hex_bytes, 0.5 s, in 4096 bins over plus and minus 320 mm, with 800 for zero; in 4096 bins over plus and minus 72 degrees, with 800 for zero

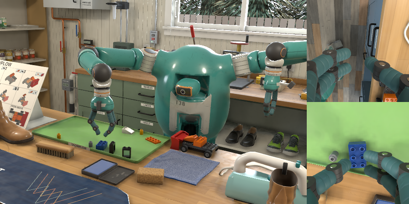R -183 470 1256, 1 100 0, 98 0 -19, 17, tips 0 -18 145, 12 16 146, -12 16 146. L 459 369 1268, 0 100 0, -50 0 -87, 18, tips 0 18 146, 12 -18 147, -12 -16 147. Base. Camera 541, 1 26 96, 100 -4 0

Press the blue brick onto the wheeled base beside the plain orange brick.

7DA7FE8A5800800800DD2800800800800800800800800800800800800800800800DA4800800800800800800800800800800800800
